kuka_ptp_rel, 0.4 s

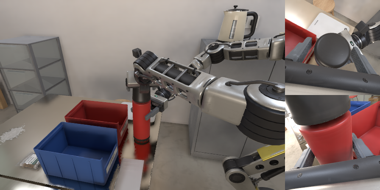R joints 79 28 -118 64 -126 -30 -146, 628 -43 133, 53 83 -18, 84 -54 1, 74. L joints 86 11 -81 52 111 -54 -41, 626 -55 246, 23 -71 -67, -95 -31 0, 90. Torso joints 237. Camera 504 530 523, 18 -87 -46, -98 -20 0

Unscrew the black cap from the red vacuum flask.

R: PTP_REL {A1 -0.23, A2 -0.18, A3 -0.02, A4 -0.34, A5 -0.02, A6 -0.17, A7 -0.01}
R: GRIP(63.5)
L: PTP_REL {A1 10.59, A2 2.75, A3 -19.75, A4 17.59, A5 -23.47, A6 16.93, A7 54.40}
SET_torso({t1 1.6})
